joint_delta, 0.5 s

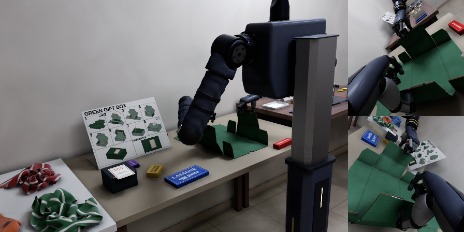R joints 40 61 -70 96 123 -39 -80, 450 -194 139, 7 29 -96, 20 93 29, 29, tips 16 16 107, 17 76 108, 6 44 74, -10 40 66, -22 39 59. L joints 10 27 -28 105 66 -59 -48, 439 55 139, 9 -28 -96, -29 91 -29, 29, tips 16 -15 107, 16 -76 107, 6 -43 74, -10 -40 66, -21 -39 59. Torso joints 829. Base. Camera -809 959 658, 84 -47 -28, -50 -86 -7

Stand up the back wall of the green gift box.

R591563460513442429583503t499499501i499503501m500500500r500500500l500500500 L531571529555497398570503t499501501i499497501m500500500r500500500l500500500 B500500500
